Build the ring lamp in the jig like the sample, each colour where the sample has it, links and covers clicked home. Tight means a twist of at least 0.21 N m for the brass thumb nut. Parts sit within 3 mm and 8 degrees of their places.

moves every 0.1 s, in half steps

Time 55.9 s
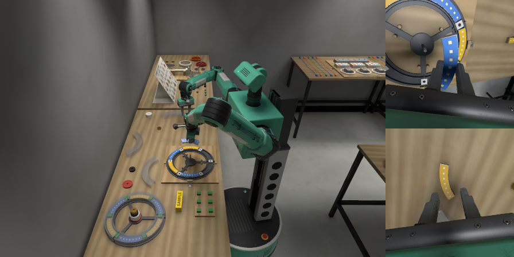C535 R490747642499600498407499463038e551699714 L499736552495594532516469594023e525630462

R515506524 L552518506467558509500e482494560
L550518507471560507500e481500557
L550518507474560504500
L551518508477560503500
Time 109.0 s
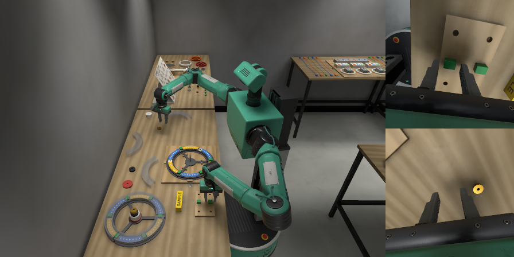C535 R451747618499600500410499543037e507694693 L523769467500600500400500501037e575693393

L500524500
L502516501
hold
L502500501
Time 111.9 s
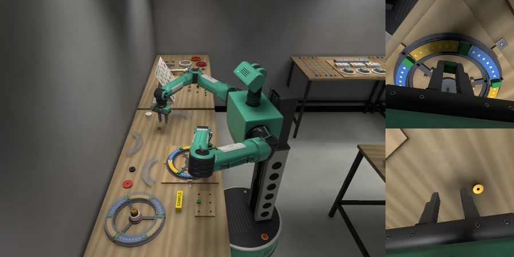C535 R451747619499600500410499543037e507694693 L513757528500600500421500439021e508674440

L498498616502462501500e436500618
L498498616502462501500e447500619
L497500613502464501500
L498504611502470501500
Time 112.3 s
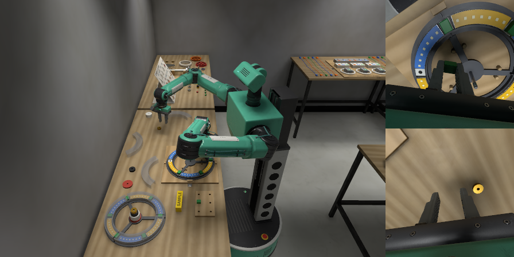C535 R451747619499600500410500543037e507694693 L513758553500600500440500420021e497674466

L497508608502480501500
L499520585502488501500
L500534548
L502532516
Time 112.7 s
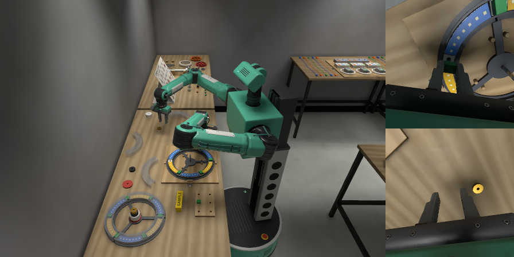C535 R451747619499600500410500543037e507694693 L513762571500600500449500414021e493678485

L502516501
hold
hold
hold
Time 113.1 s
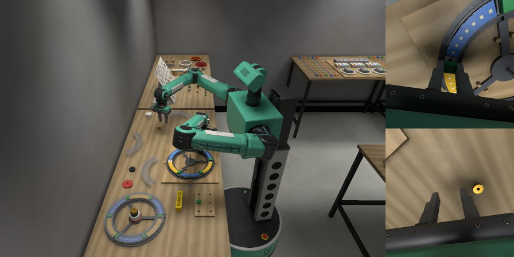C535 R451747619499600500410500543037e507694693 L513764571500600501448501414021e492679485

hold
hold
hold
L503498497
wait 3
L501506498500498500500
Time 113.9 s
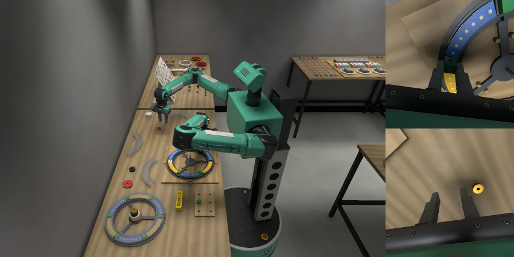C535 R451747619499600500410500543037e507694693 L513764571500600501448501414021e492679485

L499514497498496499500
L499520497
L501520498
L503518499
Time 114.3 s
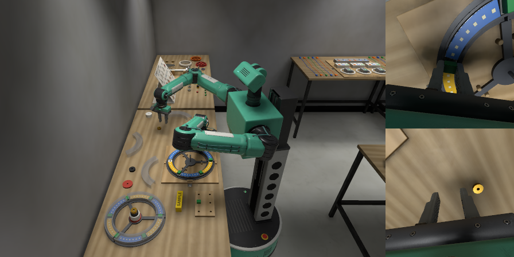C535 R451747619499600500410500543037e507694693 L512768571500600500450500414021e492681486

L503518499
L503520499
L503526499
hold
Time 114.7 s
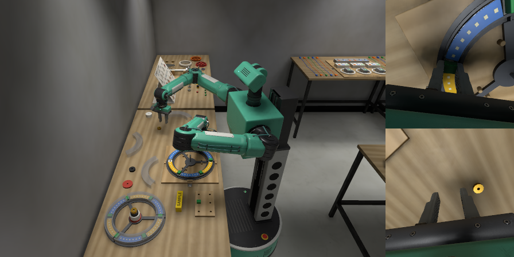C535 R451747618499600500410499543037e507694693 L512769571500600500450500414021e492682486

hold
L503512499
L503500497e501494498
L503498497
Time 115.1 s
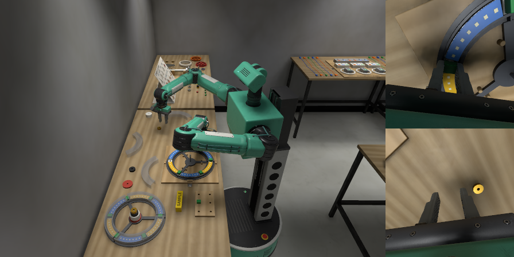C535 R451747619499600500410500543037e507695693 L512769571500600500450500414021e492682486

hold
hold
L503498499
L503498499500500500516
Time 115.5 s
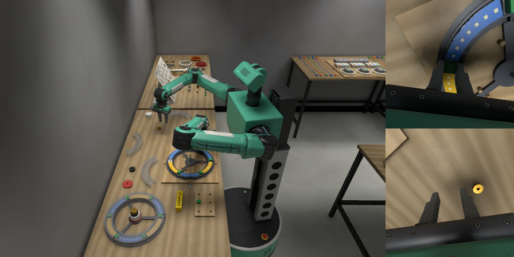C535 R451747619499600500410500543037e507694693 L512769571500600500450500414021e492681487

hold
hold
hold
L502494496
L501472494
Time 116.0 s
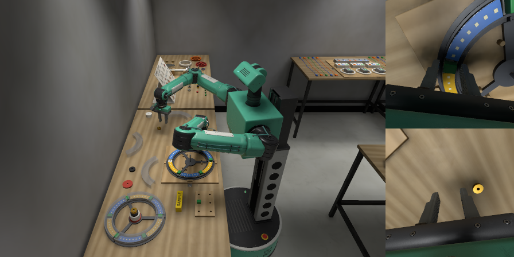C535 R451747619499600500410500543037e507694693 L512768571500600500450500414037e492681486

L501450483500502500500
L502448452500508500500
L502460418500514500500
L498478396500522500500
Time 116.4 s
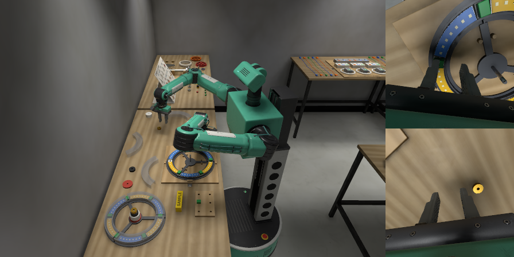C535 R451747619499600500410500543037e507694693 L512759562500600500445500416037e495675475

L499492390500530500500
L499500390500536500500
L501500391500538500500e547502385
L501500391498540499500e555498387
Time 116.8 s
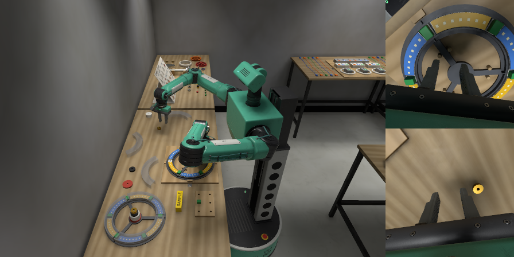C535 R451747619499600500410500543037e507694693 L511758539500600501427501432037e502675451

L499498390498540499500e564502391
L499498390499538502500e573508390
L499498390499538502500e582510390
L501500391500538500500e591510401
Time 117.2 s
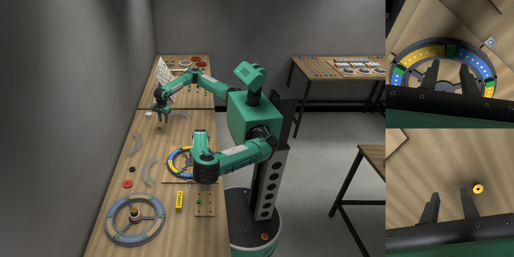C535 R451747619499600500410500543037e508694693 L510758516499600501411500455037e517676428

L498500392498540499500
L498498392498540499500
L498498392498540499500
L499498390500536500500
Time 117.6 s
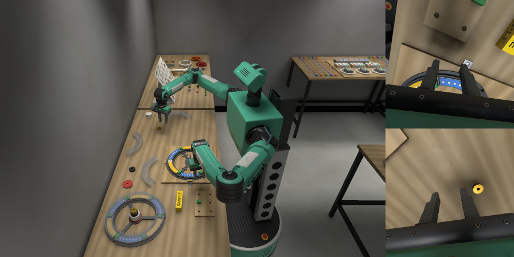C535 R451747619499600500410500543037e508695693 L509758494500600500402500481037e538680409

L498498392500534500500e610522442
L498502396500526500500e605522451
L498504403497518501500e590520466
L499514429
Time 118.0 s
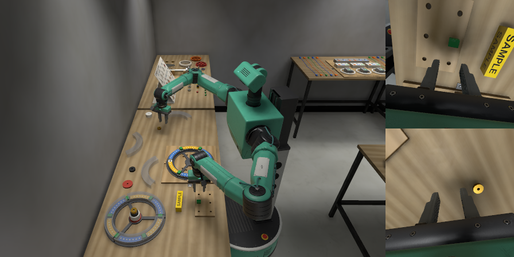C535 R451747618499600500410499543037e507694693 L509759472500600501400500500037e561685397

L499520458
L501516483
hold
hold
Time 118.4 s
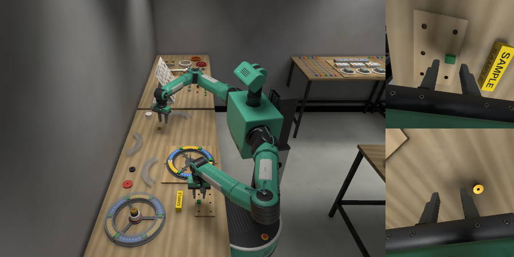C535 R451747618499600500410500543037e507694693 L508762466500600500400500501037e565688396

hold
hold
hold
L501498503
hold
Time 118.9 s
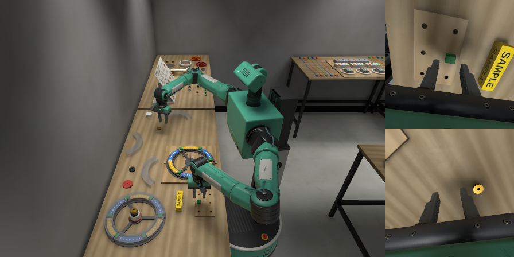C535 R451747618499600500410499543037e507694693 L508762466500600500400500501037e565687396

L501498503
hold
hold
hold
L502518501
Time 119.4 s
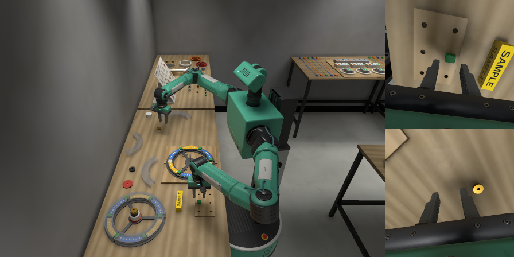C535 R451747618499600500410499543037e507694693 L508762467500600500400500501037e565687396

L502536501
L500544500
L500538500
L502528501502500501500
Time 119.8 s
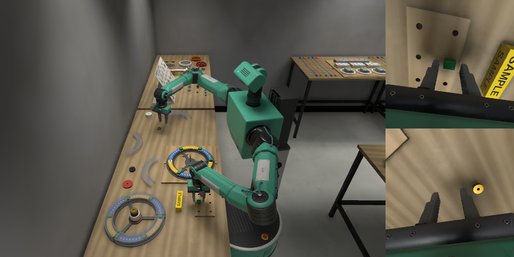C535 R451747618499600500410499543037e507694693 L508770467500600500400500501037e563690396

L502520501
hold
hold
hold
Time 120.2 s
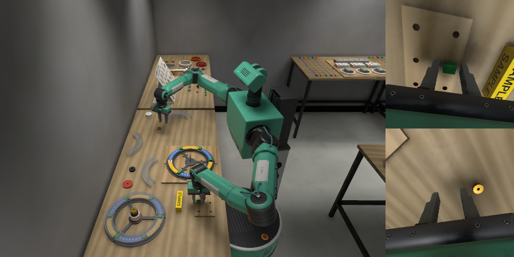C535 R451747618499600500410499543037e507694693 L508773467500600500400500501037e562691396

L502498501500500500463
hold
hold
hold
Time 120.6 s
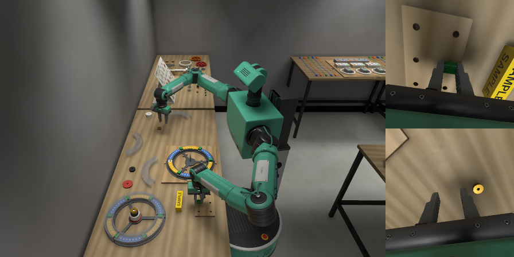C535 R451747618499600500410499543037e507694693 L508773467500600500400500501021e562691396

L502494501
L502472501
L498446504
L487430525e475464513
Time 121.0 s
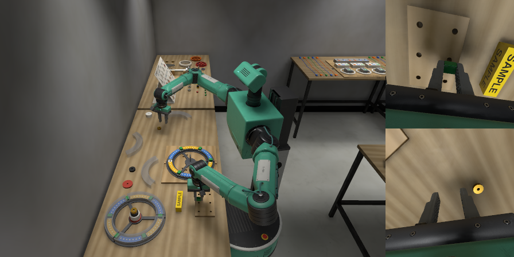C535 R451747618499600500410499543037e507694693 L507765467500600501400500501021e563690396

L473430551
L459454576
L451482590
L448496597e377476568
